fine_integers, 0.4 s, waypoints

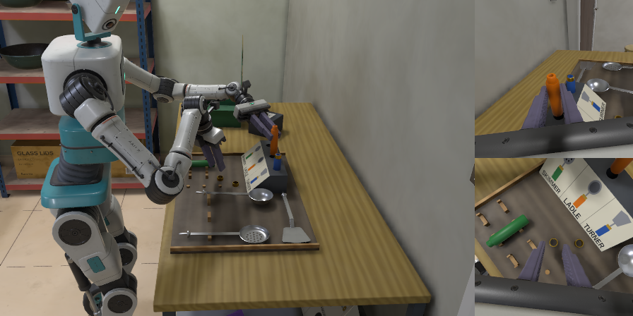R 432 -69 75, 30 22 -93, 61 -79 1, 36. L 638 -35 158, 37 -87 -34, -92 -39 0, 24. Base. Camera 219 -1427 794, 18 87 -45, 98 -19 2
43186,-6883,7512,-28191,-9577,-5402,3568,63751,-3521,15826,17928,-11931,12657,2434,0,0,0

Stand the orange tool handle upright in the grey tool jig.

44092,-6249,4660,-28250,-9731,-5064,3568,63623,-3597,14761,18036,-11885,12461,0,-16,0,-3
